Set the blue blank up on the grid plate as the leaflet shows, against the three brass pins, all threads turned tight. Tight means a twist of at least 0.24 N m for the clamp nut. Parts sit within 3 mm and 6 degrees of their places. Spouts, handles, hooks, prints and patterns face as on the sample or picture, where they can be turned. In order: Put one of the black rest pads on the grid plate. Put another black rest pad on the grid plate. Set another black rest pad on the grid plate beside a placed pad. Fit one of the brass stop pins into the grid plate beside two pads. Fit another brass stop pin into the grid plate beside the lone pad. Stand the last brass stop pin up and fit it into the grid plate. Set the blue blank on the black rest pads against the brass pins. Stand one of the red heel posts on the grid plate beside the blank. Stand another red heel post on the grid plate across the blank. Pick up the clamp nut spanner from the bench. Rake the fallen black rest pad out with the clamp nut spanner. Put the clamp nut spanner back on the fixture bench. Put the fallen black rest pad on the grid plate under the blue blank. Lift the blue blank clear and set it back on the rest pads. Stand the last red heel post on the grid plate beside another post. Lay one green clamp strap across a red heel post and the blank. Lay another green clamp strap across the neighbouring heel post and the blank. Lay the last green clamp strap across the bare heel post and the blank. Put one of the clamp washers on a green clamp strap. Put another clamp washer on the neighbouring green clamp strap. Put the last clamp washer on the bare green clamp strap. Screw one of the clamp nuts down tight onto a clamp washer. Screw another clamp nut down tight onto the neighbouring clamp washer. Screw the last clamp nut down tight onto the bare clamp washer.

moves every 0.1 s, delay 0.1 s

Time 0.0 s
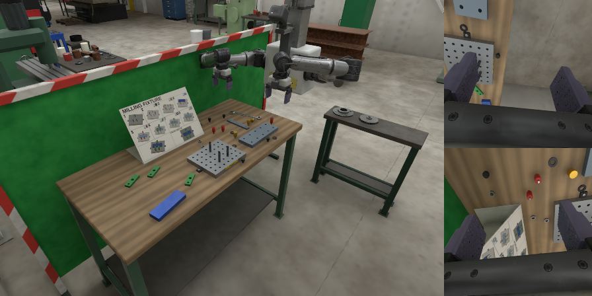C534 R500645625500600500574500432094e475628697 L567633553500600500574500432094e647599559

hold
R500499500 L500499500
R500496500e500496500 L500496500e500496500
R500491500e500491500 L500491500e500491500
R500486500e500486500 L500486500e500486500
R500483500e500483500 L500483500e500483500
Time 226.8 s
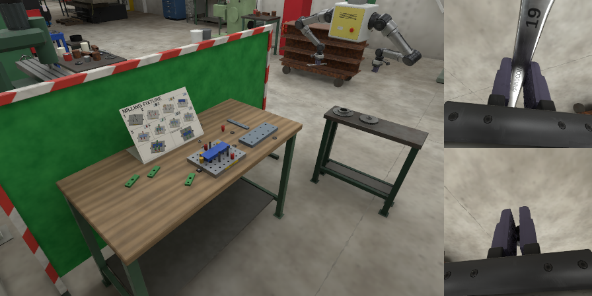C534 R867710880500600500419500441008e887653801 L761722978500600500477500597019e708620999

R500478500e500478499 L500477500e500477500
R500478500e500478500 L500477500e500477500
R500478500e500478500 L500477500e500477500
R500477500e500478500 L500477500e499477500
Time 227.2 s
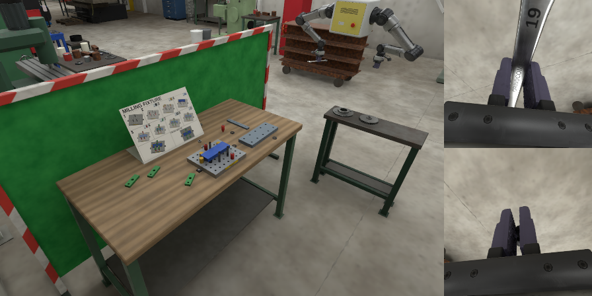C534 R867700879500600500419500441008e887643801 L761713978500600500478500597019e708610999

R500479500e500478500 L500479501e500478500
R500479500e500478500 L500478500e500478500
R500477500e500478500 L500477500e500477500
R500478500e500478500 L500478500e500478500
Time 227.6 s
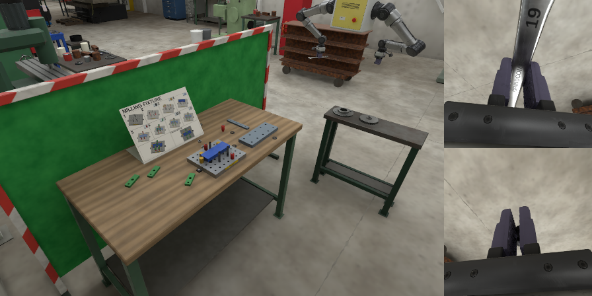C534 R867690879500600500419500441008e887634801 L762703978500600500478500597019e708601999

R500479500e500478500 L500478500e500478500
R500478500e500478500 L500478500e500478500
R500477500e500478500 L500477500e500477500
R500478500e500478500 L500477500e500477500
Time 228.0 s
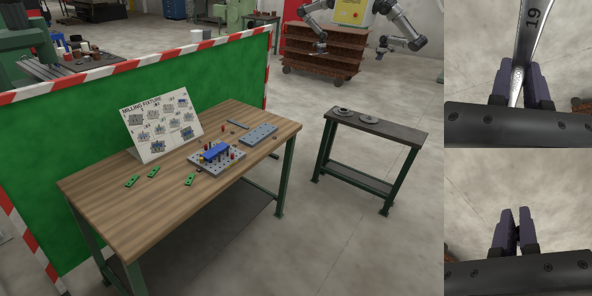C534 R867681879500600500419500441008e887624801 L761693978500600500478500597019e708591999

R500479500e500478500 L500478500e500478500
R500478500e500478500 L500477500e499478500
R500478501e500479500 L500478500e500478500
R500478501e500478500 L500478500e500478500
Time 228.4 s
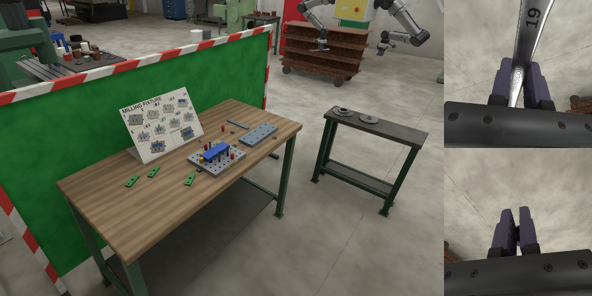C534 R867671879500600500419500441008e887614801 L761684978500600500478500597019e708582999

R500478500e500478500 L500478501e500478500
R500478500e500478499 L500478500e500478500
R500478500e500478499 L500478500e500478500
R500479500e500478500 L500478500e500478500
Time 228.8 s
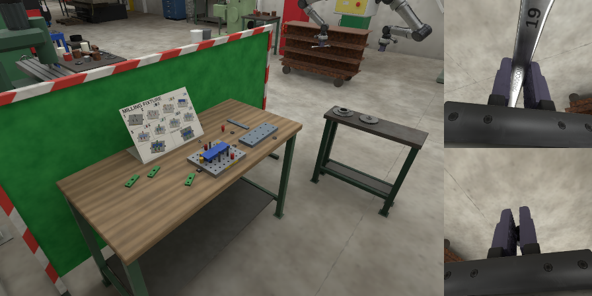C534 R867662880500600500419500441008e887605801 L761674978500600500478500597019e708572999

R500481500e500479500 L500480500e501479500
R500484500e499480500 L500484500e501482500
R500488500e499485500 L500488500e501487500
R500492500e499492500 L500492500e500492500
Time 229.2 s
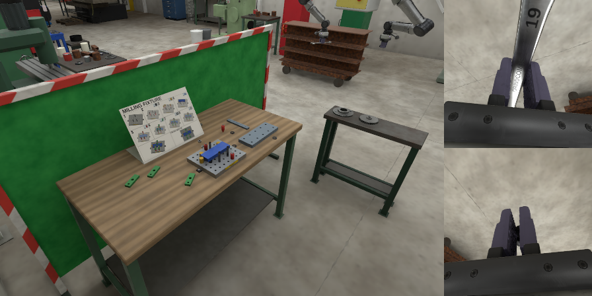C534 R867654879500600500419500441008e886597801 L762667978500600500478500597019e708565999

Re500497500
hold
hold
hold
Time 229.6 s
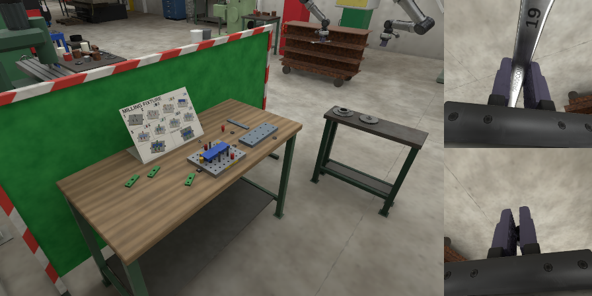C534 R867653879500600500419499441008e886596801 L762666978500600500478500597019e708564999

B498500499
B494499498
B489498496
B485497493
R499500500 B481496491
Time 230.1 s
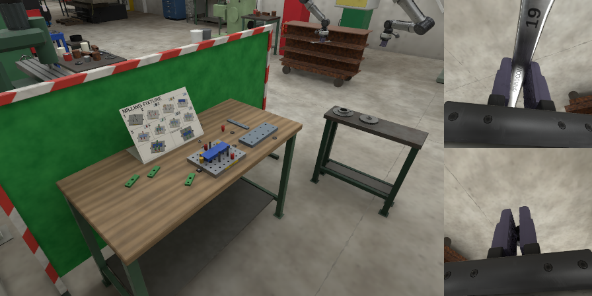C534 R865653876500600500418500442008e883596796 L760666976500600500478500598019e707564999

B477496490
B472495488
B468493486
B464492484
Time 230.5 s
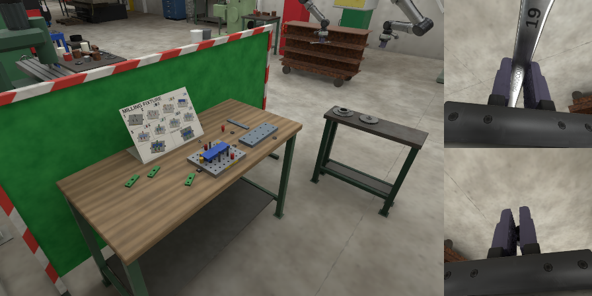C534 R857653866500600500417499445008e872596784 L756665969500600500482500598019e704564997

B460491483
B456490481
B453489480
B450486478
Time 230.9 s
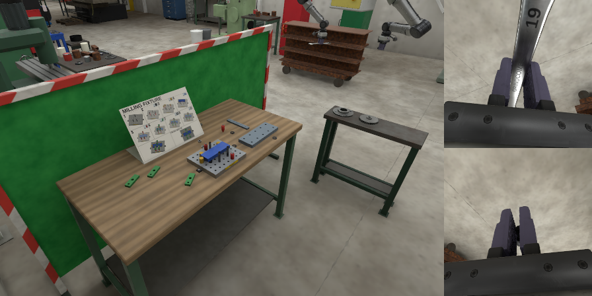C534 R845653847500600500414499450008e854596764 L749666956500600500487500599019e698564987

B447484477
B444483476
B441481475
B439479473
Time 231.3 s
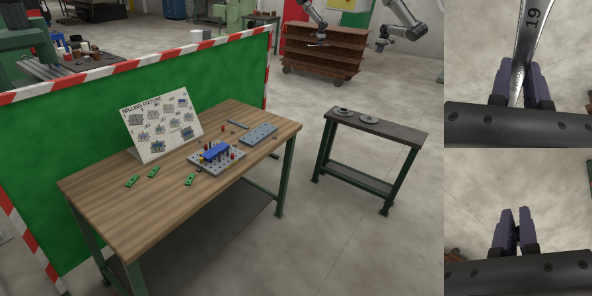C534 R828653823500600500410499456008e831596739 L740665938500600500494500600019e691564972

B437477472
B435475472
B434473471
B434471470
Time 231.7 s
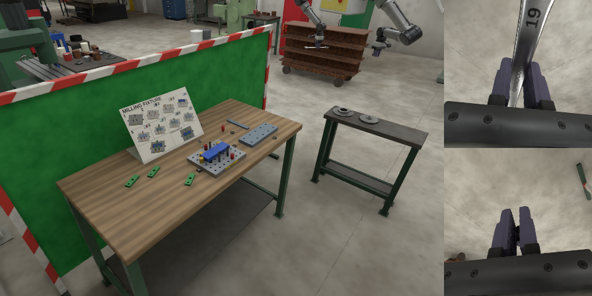C534 R807653794500600500407499463008e802596709 L729666916500600500502500600019e683564953

B433469470
L500499500 B433467470
B434465470
R500500500500500499500 B434464469
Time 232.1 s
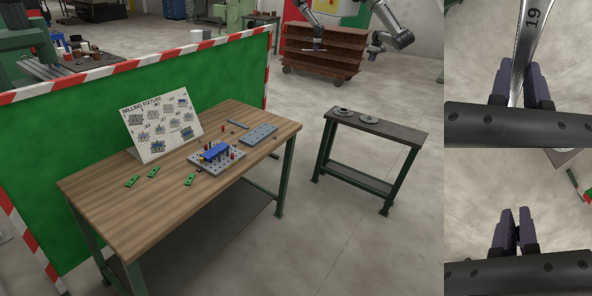C534 R783653762499600500404499472008e771596678 L717665891500600500512500599019e675564932

B435462469
B437460470
B438460470
B440460470
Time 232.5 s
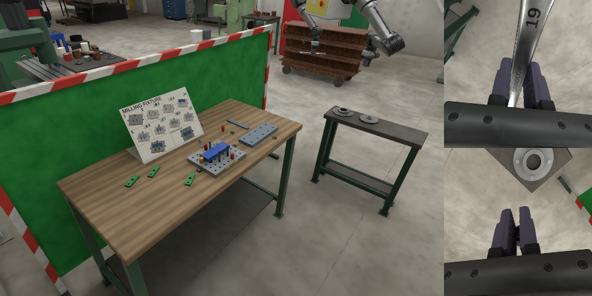C534 R758653731500600500402500481008e738596648 L705665864500600500521500598019e666564910

B442459471
B445458472
B447458472
R501499500 B450459473
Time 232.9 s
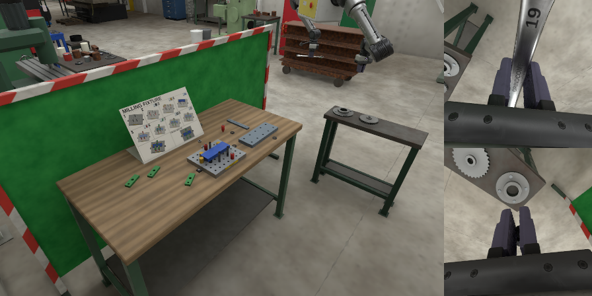C534 R734653701500600500401500490008e708596620 L692665839500600500529500596019e659564887

B453460474
B456461476
B459462477
B463464478
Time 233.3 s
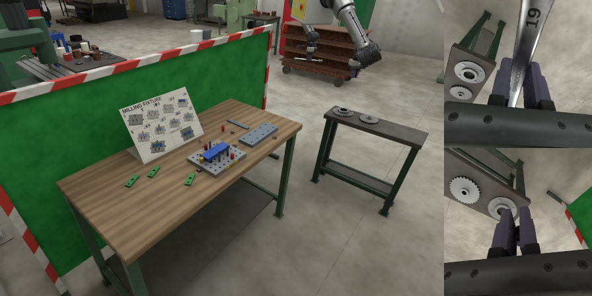C534 R713653676500600500400500498008e681596598 L682665817500600500537500593019e653564868

B466466479
B469468481
B472470483
B475473484
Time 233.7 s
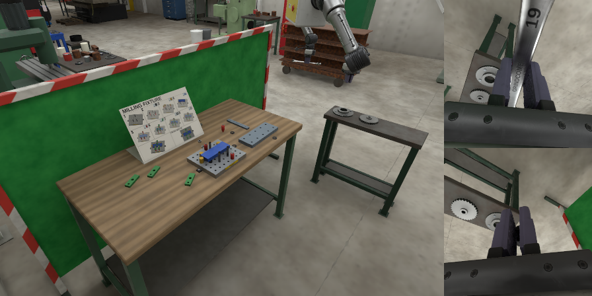C534 R696653656500600500400500504008e661596581 L674665799500600500542500591019e648564852

B478475485
B481478487
B484482490
B487485492
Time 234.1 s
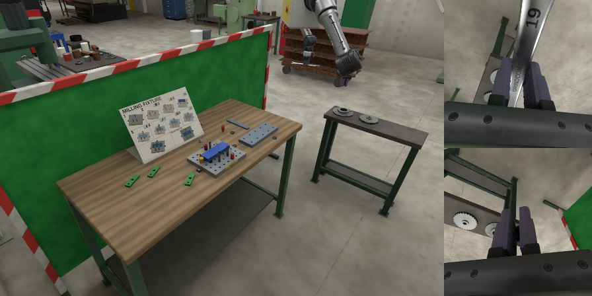C534 R684653643500600500400500508008e647596570 L668666786500600500546500589019e645564841

B490488493
B493491495
B496494497
hold
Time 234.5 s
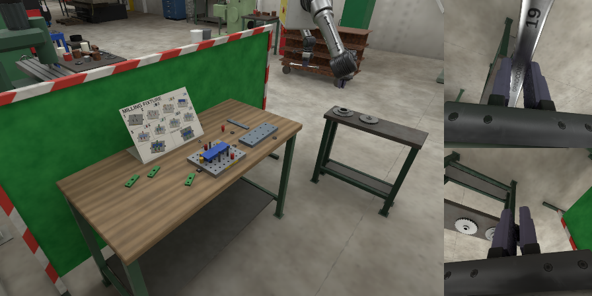C534 R679653637500600500400500510008e642596565 L666665781500600500548500588019e644564837

B497497500
B494493500
B490487500
B485482500
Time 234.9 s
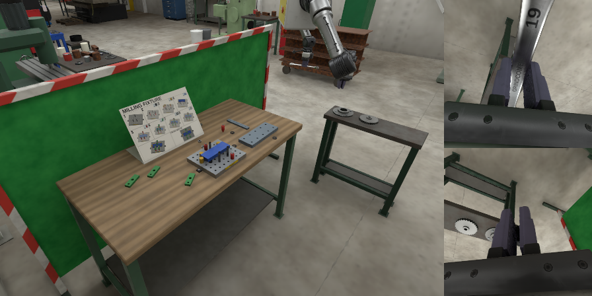C534 R677653635500600500400500510008e639596563 L664665779500600500548500588019e641564834

B481476500
B478471500
B474468500
B471464500
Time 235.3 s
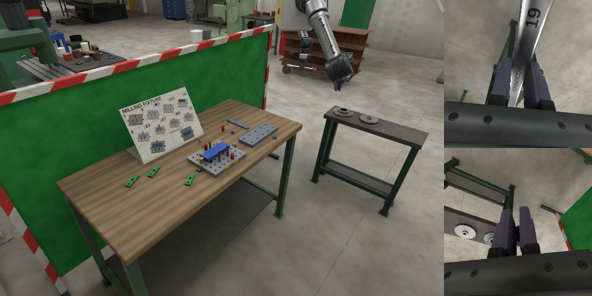C534 R668652625500600500400500510008e629596551 L655665768500600500548500588019e631564823

B468459500
B465456500
B462453500
B460451500
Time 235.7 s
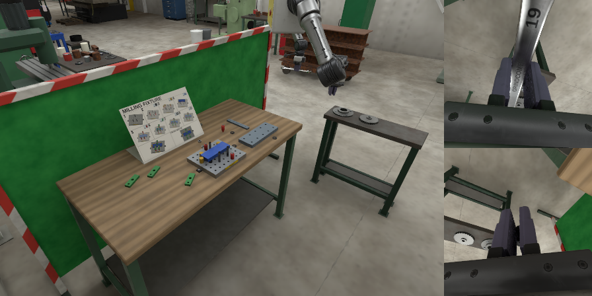C534 R653653608500600500400500510008e613596534 L639665752500600500548500588019e615564805

B458448500
B457446500
B456444500
B455443500
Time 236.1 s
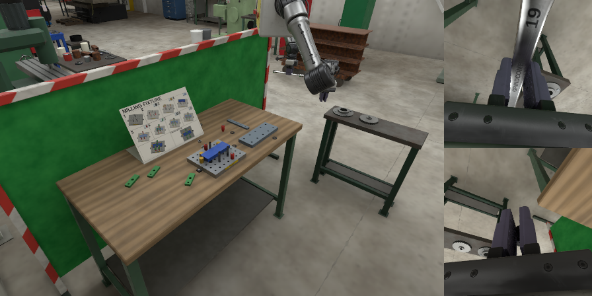C534 R633653586500600500400500510008e593596511 L619665730500600500548500588019e595564783

B454443500
B454443500
B455443500
B456444500
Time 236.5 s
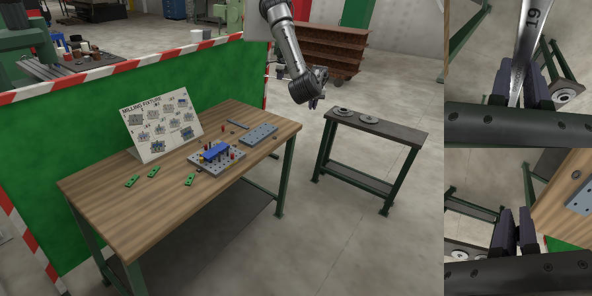C534 R611653563500600500400500510008e571596488 L598665706500600500548500588019e573564759

B457446500
B458448500
B460450500
B462452500
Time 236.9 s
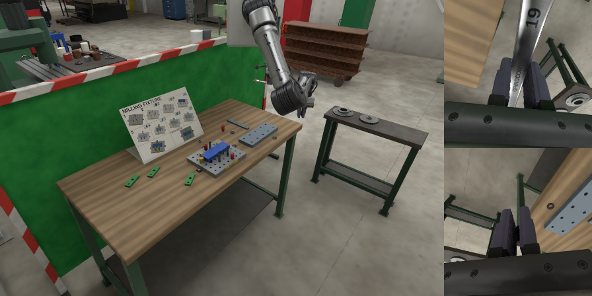C534 R591653541500600500400500510008e551596466 L577665684500600500548500588019e554564738

B464456500
B467459500
B471463500
B474467500
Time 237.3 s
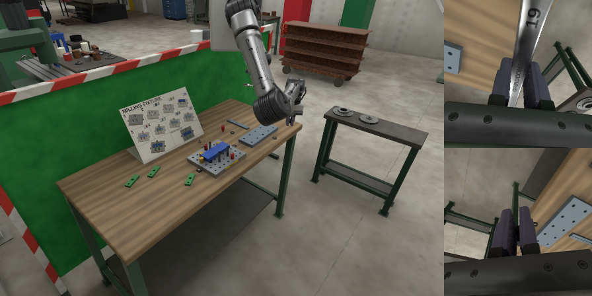C534 R575653523500600500400500510008e536596449 L561665666500600500548500588019e538564721

B478472500
B481476500
B484481500
B489486500
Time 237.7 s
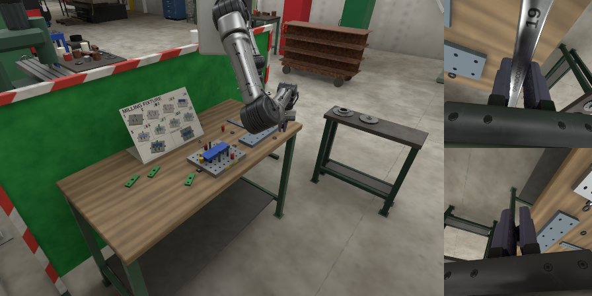C534 R565653511500600500400500510008e526596439 L551665655500600500548500588019e528564710

B493491500
hold
hold
hold
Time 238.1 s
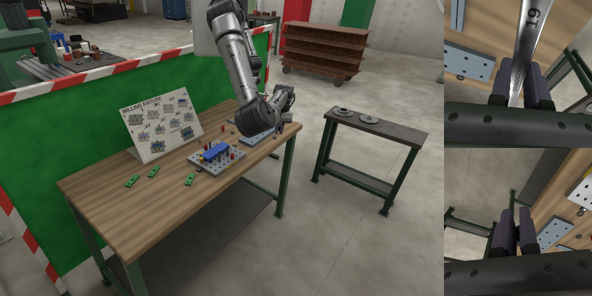C534 R561653508500600500400500510008e524596437 L548665652500600500548500588019e527564708

hold
hold
hold
L499504501
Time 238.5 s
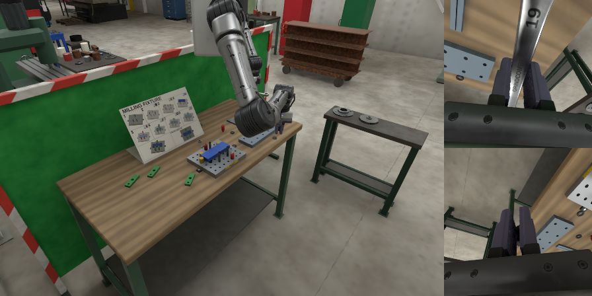C534 R562653509500600500400500510008e524596437 L548665652500600500548500588019e527564708

L498510502
L495519503
L493527505500499500500
L492536507
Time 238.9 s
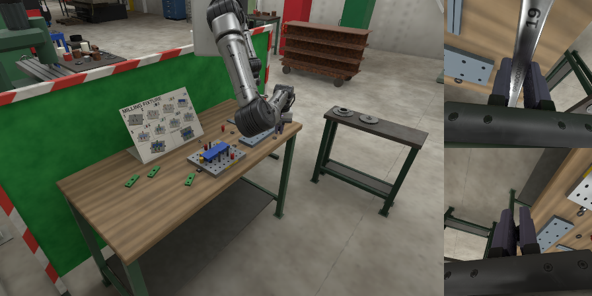C534 R562653509500600500400500510008e524596437 L547672653500600500548500588019e526568707

L491542508500499500500
L490545508
L490544508500499499500
L493538506
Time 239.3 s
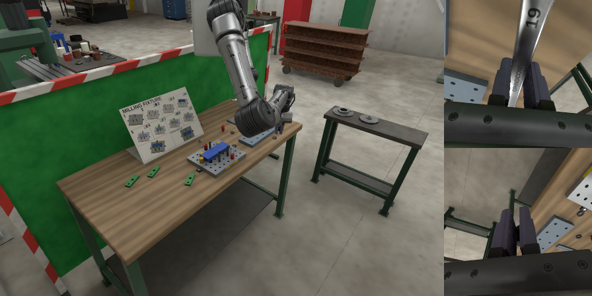C534 R562653509500600500400500510008e524596437 L543690657500600500546500589019e526580701

L495533504
L498528502
L499524501
L500517501e505512490
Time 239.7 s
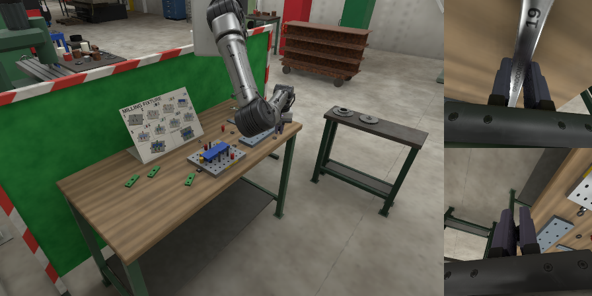C534 R562653509500600500400500510008e524596437 L541705658501600500546500589019e525589696

L500511500
L501508500
L500507500500500500514
L500504500
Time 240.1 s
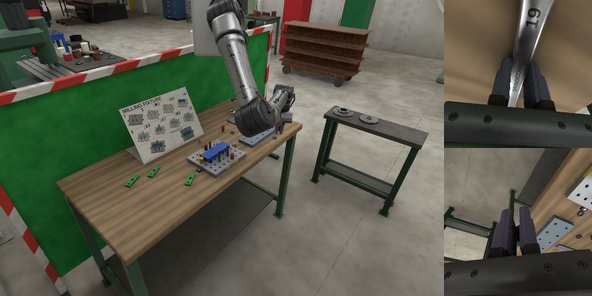C534 R562653509500600500400500510008e524596437 L541710658501600500546500589019e526592693

hold
hold
L500500500
hold
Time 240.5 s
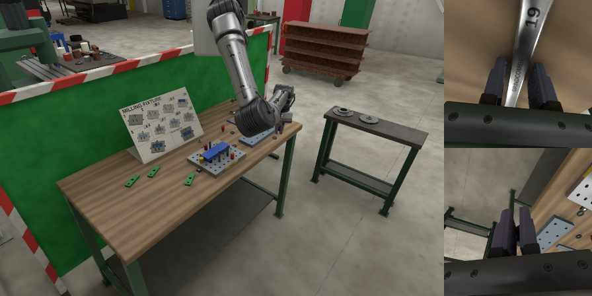C534 R562653509500600500400500510008e524596437 L541711658501600500546500589033e526592693

hold
hold
R503499505 L500494500
R505499511 L500485500
R509499519500499500500 L501472501
